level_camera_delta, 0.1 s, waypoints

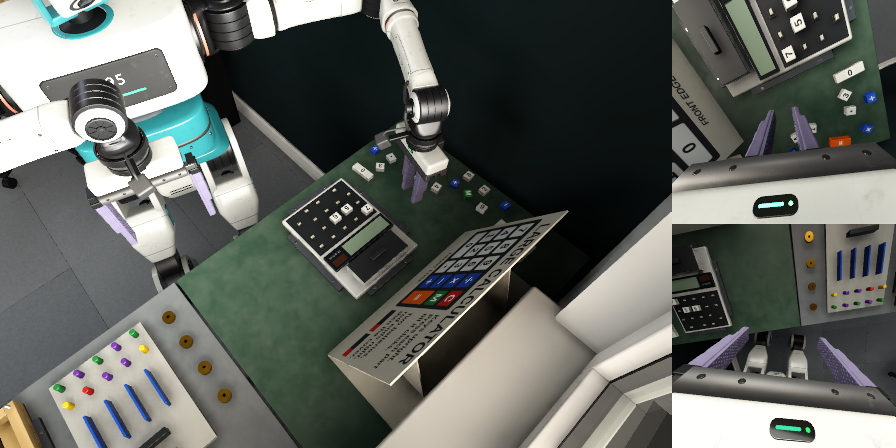R -309 650 411, 0 100 0, -91 0 -41, 128. L 145 834 597, -1 100 -1, -42 0 91, 31. Base. Camera 905, -3 85 52, 100 3 0

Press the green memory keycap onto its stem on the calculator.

R500500500 L584500514500528498500 B500500500
